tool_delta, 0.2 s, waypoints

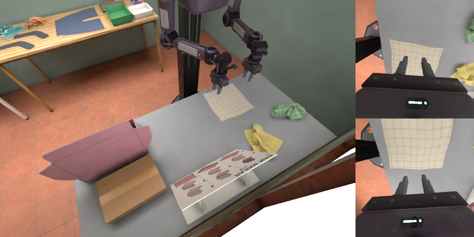R 207 731 704, 0 100 0, 46 0 -89, 37. L 413 731 802, 0 100 0, 46 0 -89, 37. Base. Camera 885, -4 83 56, 100 4 0

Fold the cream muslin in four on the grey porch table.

R500500523 L500500523500500500500 B500500500
